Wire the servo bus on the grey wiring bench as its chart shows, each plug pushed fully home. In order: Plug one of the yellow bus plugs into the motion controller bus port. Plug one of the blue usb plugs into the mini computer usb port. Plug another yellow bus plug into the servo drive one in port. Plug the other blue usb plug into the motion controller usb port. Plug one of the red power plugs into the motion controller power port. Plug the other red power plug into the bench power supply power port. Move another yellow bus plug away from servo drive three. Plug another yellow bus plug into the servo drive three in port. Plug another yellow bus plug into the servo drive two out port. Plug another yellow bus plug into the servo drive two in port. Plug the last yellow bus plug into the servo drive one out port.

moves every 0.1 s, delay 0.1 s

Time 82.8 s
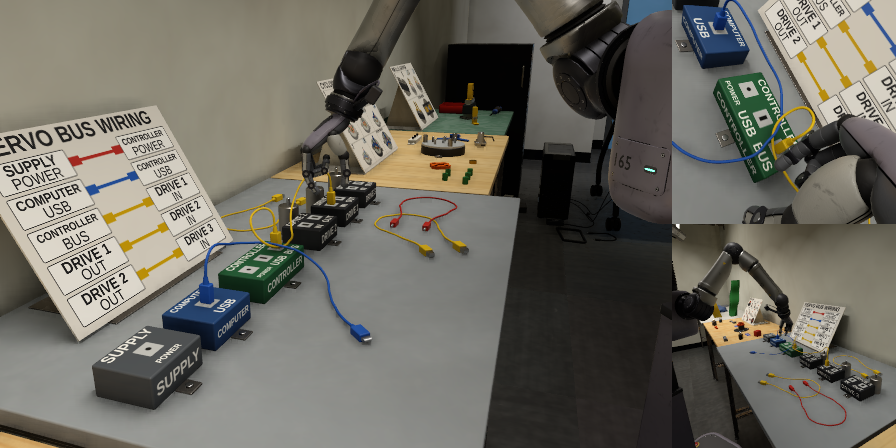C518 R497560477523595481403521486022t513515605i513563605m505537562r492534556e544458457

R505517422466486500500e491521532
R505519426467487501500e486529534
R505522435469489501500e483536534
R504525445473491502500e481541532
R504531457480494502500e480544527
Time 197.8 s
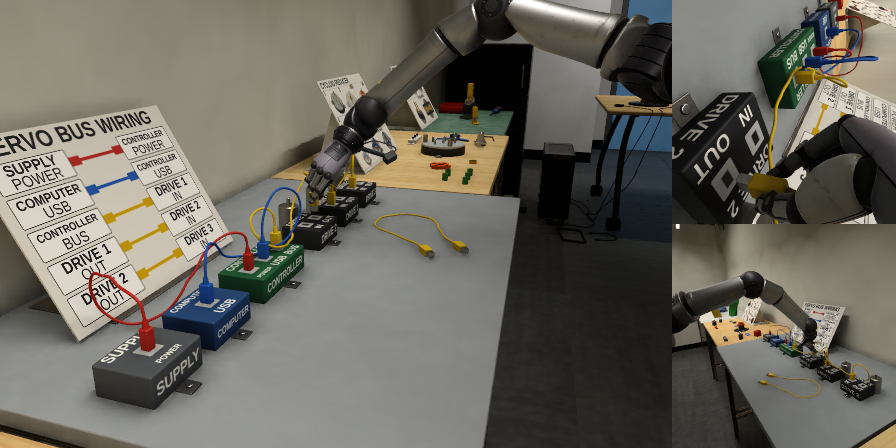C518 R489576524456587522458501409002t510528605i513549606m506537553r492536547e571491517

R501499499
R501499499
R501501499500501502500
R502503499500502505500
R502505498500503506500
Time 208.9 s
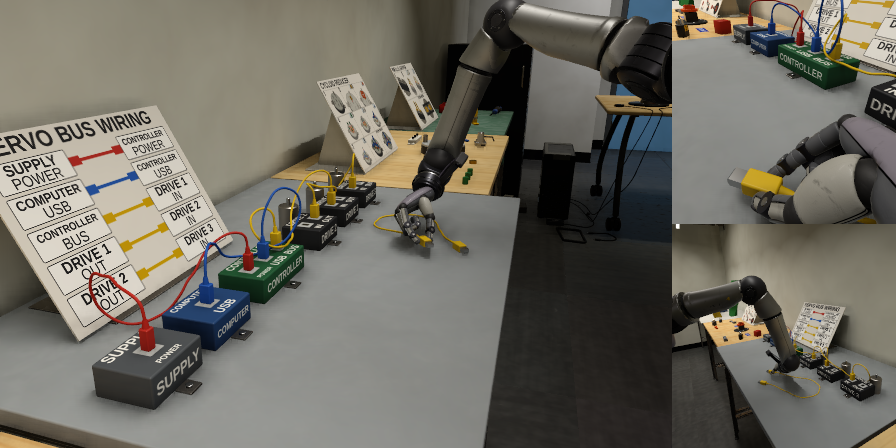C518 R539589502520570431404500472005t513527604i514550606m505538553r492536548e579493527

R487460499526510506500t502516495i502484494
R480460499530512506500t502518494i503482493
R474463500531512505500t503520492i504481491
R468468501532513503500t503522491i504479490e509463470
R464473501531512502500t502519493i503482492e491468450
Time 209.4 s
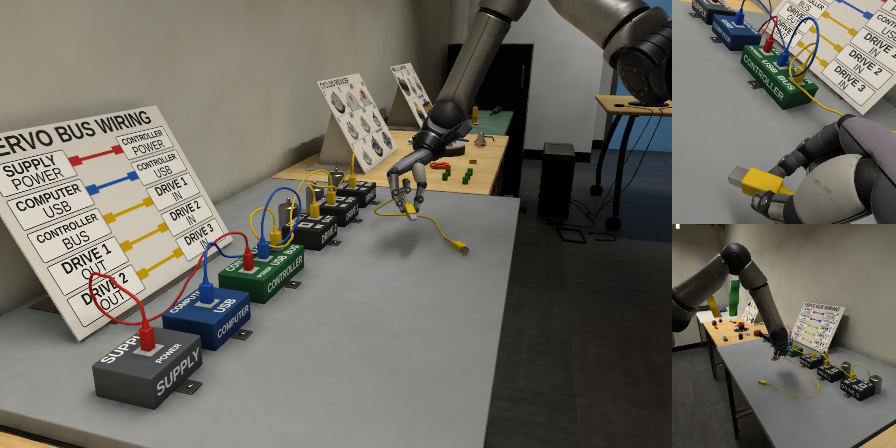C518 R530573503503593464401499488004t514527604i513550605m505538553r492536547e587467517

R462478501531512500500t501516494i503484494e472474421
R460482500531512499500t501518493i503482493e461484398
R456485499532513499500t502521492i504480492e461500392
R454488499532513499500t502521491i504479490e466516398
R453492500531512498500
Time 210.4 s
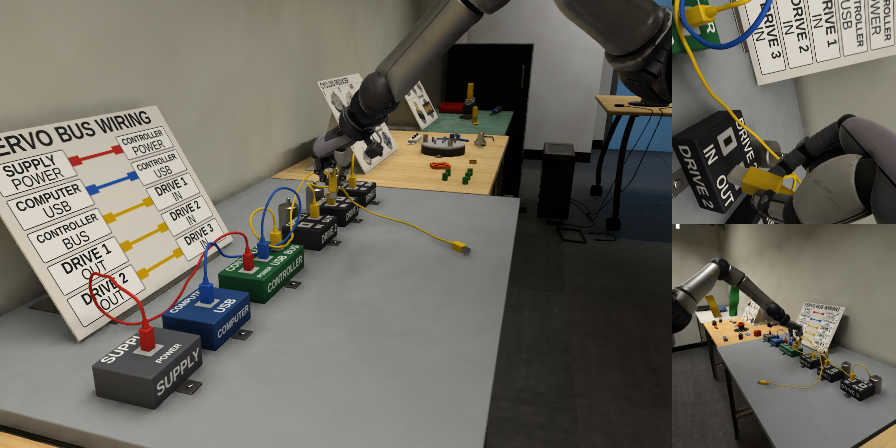C518 R496565508512588546403502523004t514528604i514550605m505538553r492536547e566477460

R474519507517507496500
R478519507511504498500
R485513505506502499500t501518494i502482493
R493506503t501511497i501488496
Rt501509497i502491497
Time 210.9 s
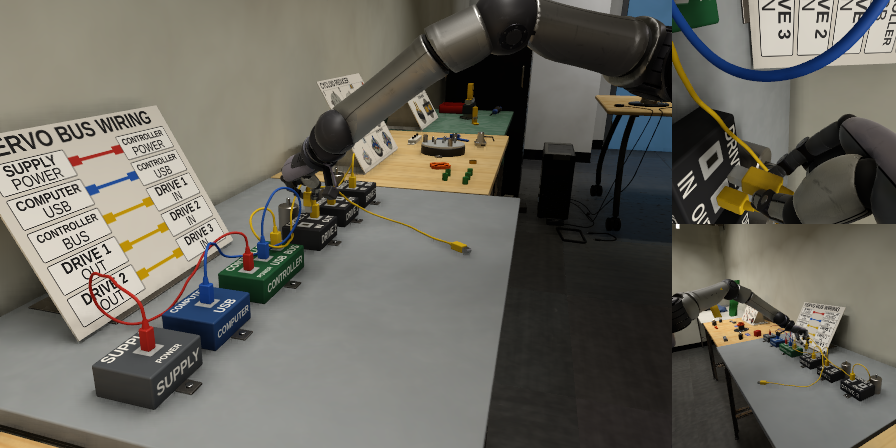C518 R485572511522574564405501532004t514527604i513550605m505538553r492536547e558497460

Ri502490497
hold
Rt500510497
hold
hold
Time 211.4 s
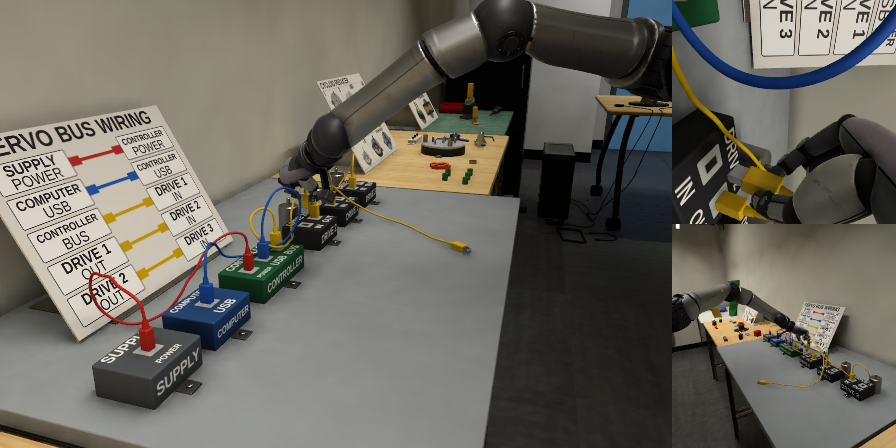C518 R484573511522573565405500532005t514527604i514551606m505538553r492536547e558498460

R501498500
hold
hold
hold
hold
hold
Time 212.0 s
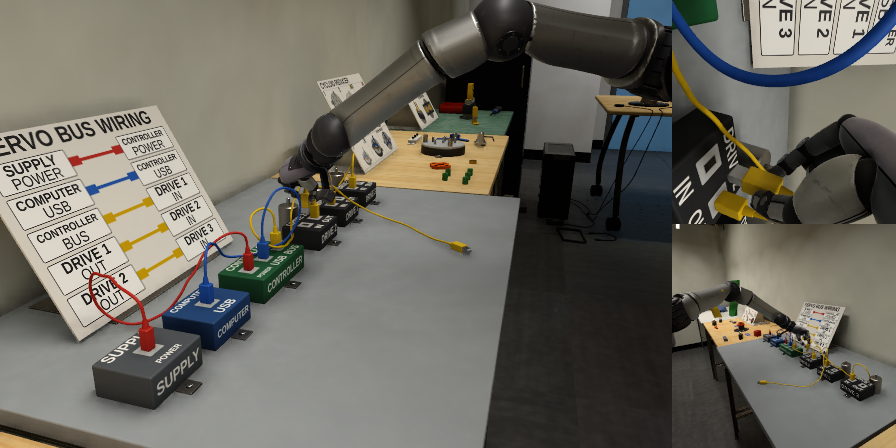C518 R484572512522573565405500532005t514527604i514551606m505538553r492536547e558498460

hold
hold
R501500499
R501502499501500500500
R501504500501499500500
R500506500
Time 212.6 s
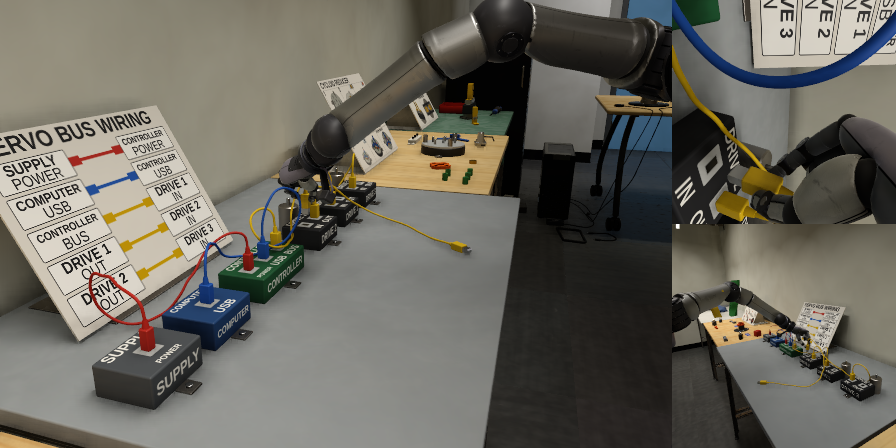C518 R484573512522573565405500532005t514527604i514551606m505538553r492536547e558498460

R500506500501499500500
R500506500502499500500
R500506500
R500506500501499500500
R501506499
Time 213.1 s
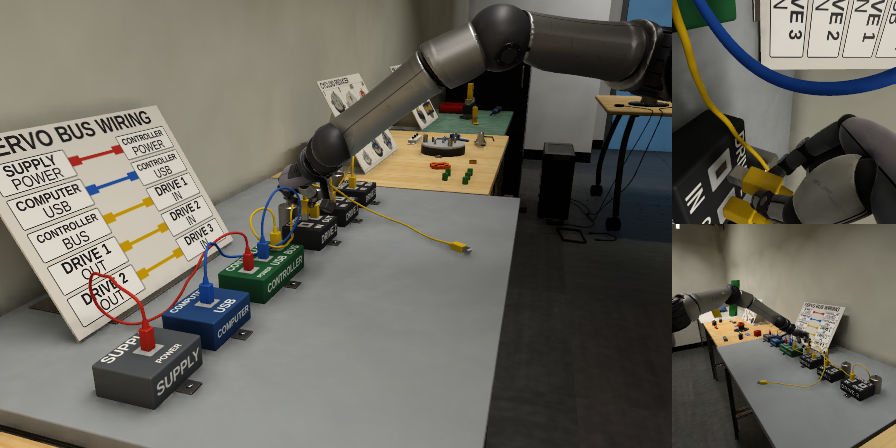C518 R483576512521571567405500531005t514527604i514551606m505538553r492536547e557502460

R502506500
R502505499
R502505499500501500500
R502505498500503500500
R502504499
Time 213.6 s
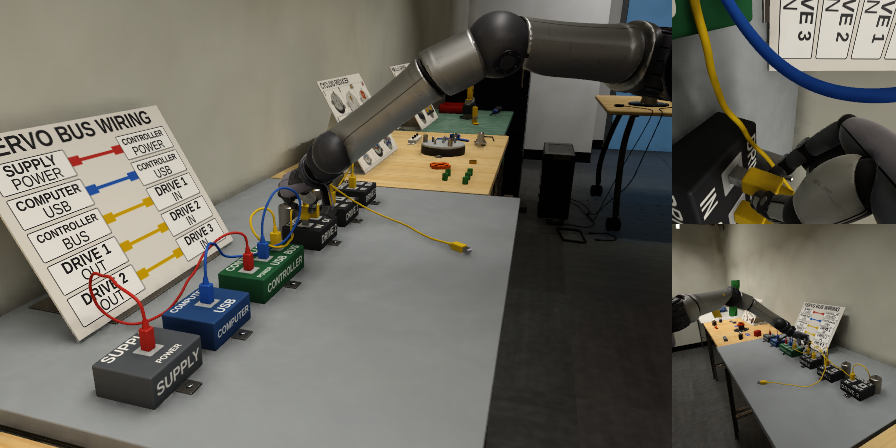C518 R484579512522571567405500531005t514527604i514551606m505538553r492536547e557504460

R502503499
Rt502511497i502487495
Rt502513496i502484494
Rt502516495i503483493
Rt502518493i503481492
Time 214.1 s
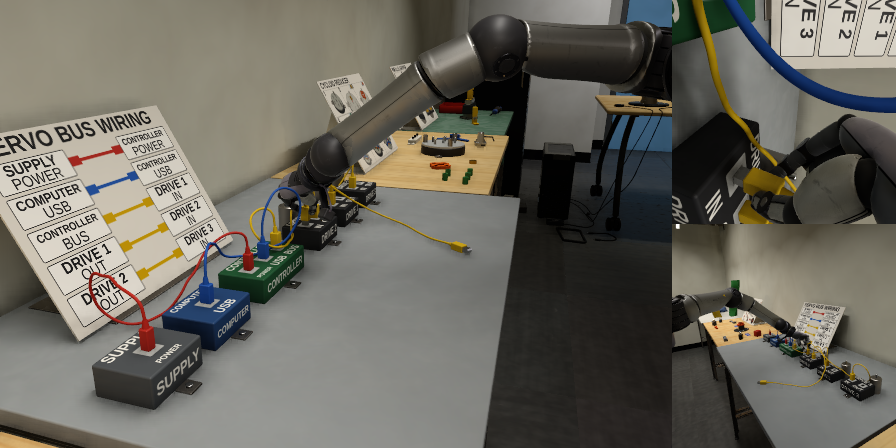C518 R484579512523571566406500533004t514527604i513550605m505538553r492536547e556505461

R502502500t503524490i505476488
R503504499500501500500t504531484i503468480
R504507499501502501500t503532484i500467479
R504508499501503502500t505532483
R504510500501503502500i507468481
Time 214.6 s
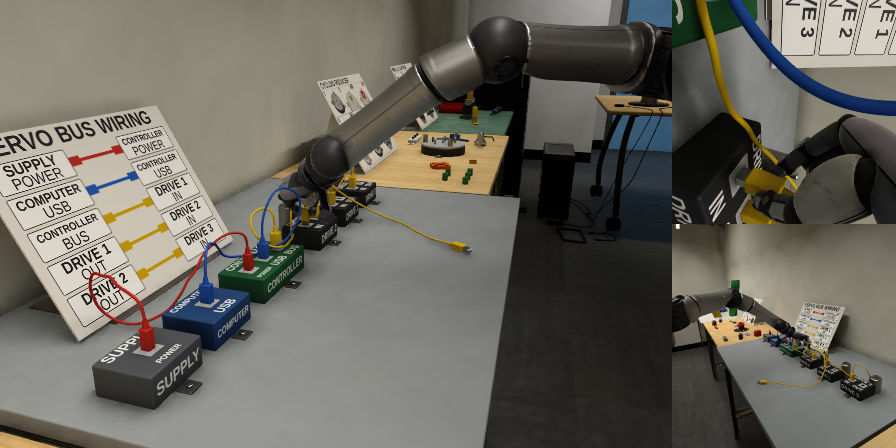C518 R484580512523571566406499534003t513528604i514550605m505538553r492536547e557505460

R504510500501503502500
R504511500501503502500
R504513501500503501500
R504514501
R505513501
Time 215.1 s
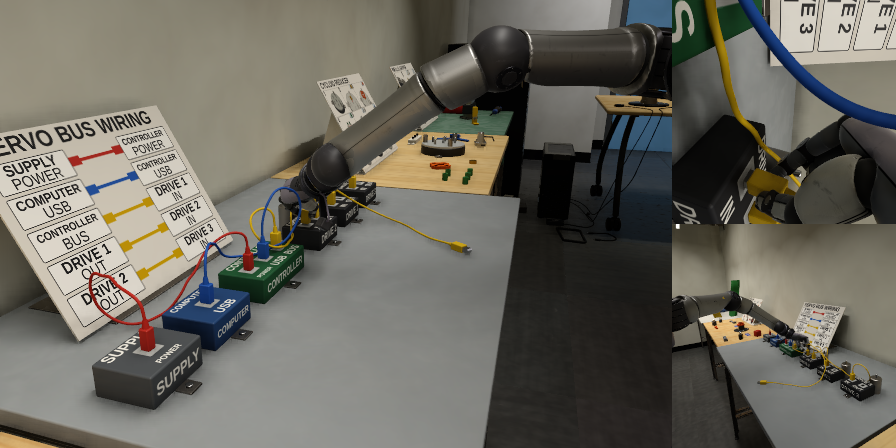C518 R484582511522571567407494537003t511529604i513550605m505538553r492536547e557509459

R506511501t506531483
R505508501499499498500
R503507502499498497500
R502504502498497496500
R501502502498497496500
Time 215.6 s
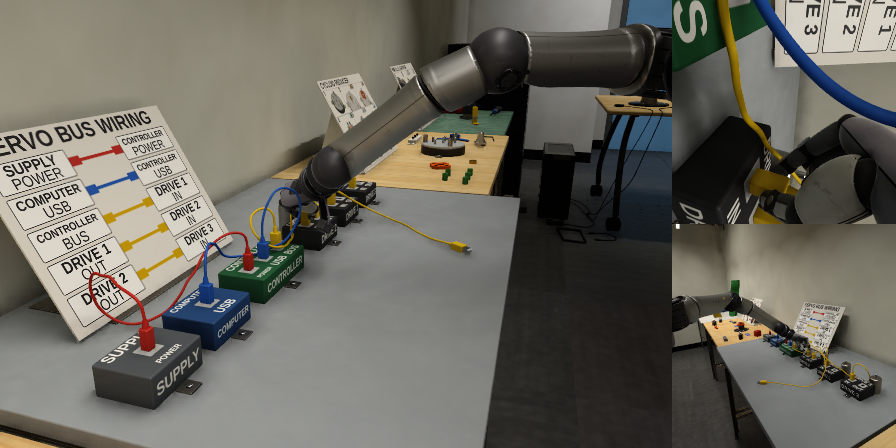C518 R484583511522571567407495536002t510530603i513552606m505538553r492536547e557509459

R501500502498497496500
R501498501
R501498501499498498500
hold
hold
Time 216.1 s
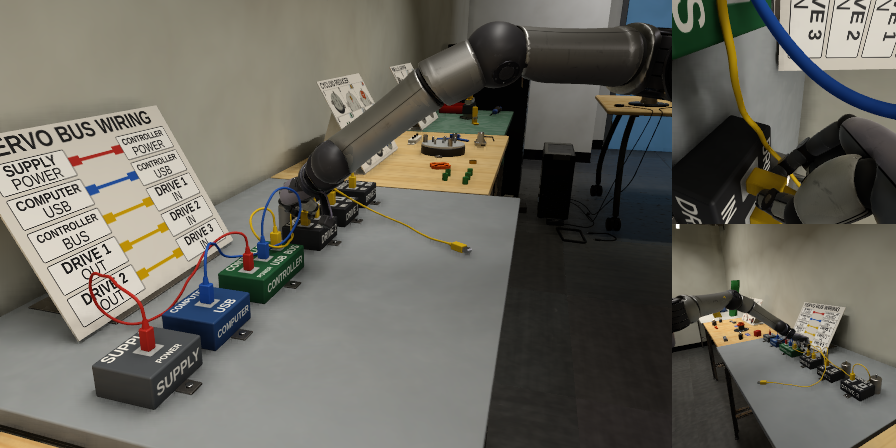C518 R484582512523571566405500533002t512529603i513551605m505538553r492536547e556507460

Rt504528486i507469483
Rt502521491i505475488m500500499r500500499
Rt501513495i503483493
Rt500507498i501491497
Rt500501500i500500501m500500501r500500501
Rt500500499i500502500m500500501r500500501
Rt501499500i500502500
Rt500497499i500503499
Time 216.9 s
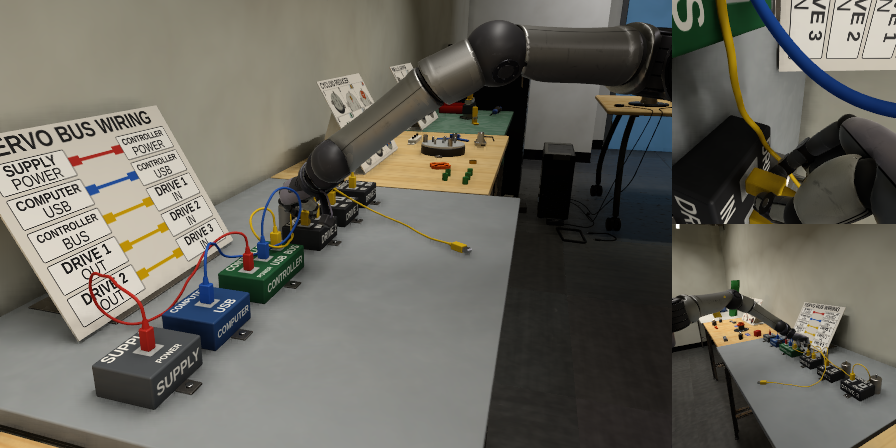C518 R484582512523571566405500532006t512527604i513553606m505538553r492536547e556507461

Rt500495500i500504499m500500502r500499502
Rt500495501m500501503r500498505
Rm500499504r500498505
R499493494m500500505r500499505
R496483486
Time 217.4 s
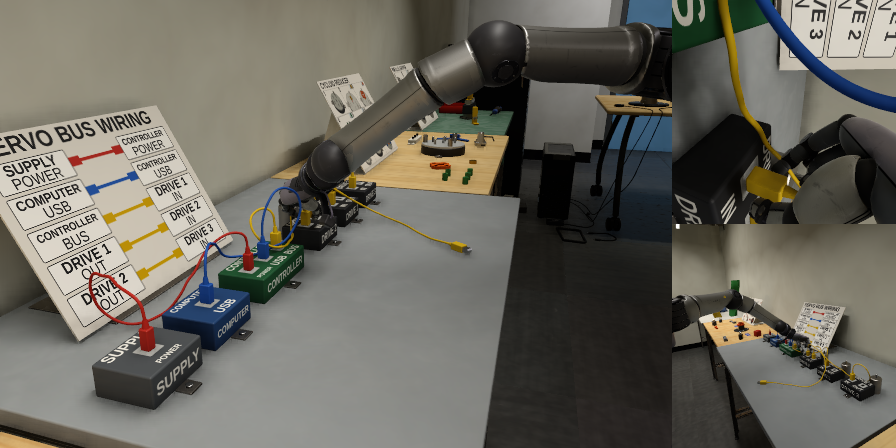C518 R484582512523571566405500532014t512521604i513558605m505538556r492534552e556507461

R494471478499499500500t501498500i500501500m500500502r500500503
R495464475496497501500m500500502
R500459481491494503500i500502500
R507458490484490505500t500499500
R519459500478487505500t500498500i500502500m500500501
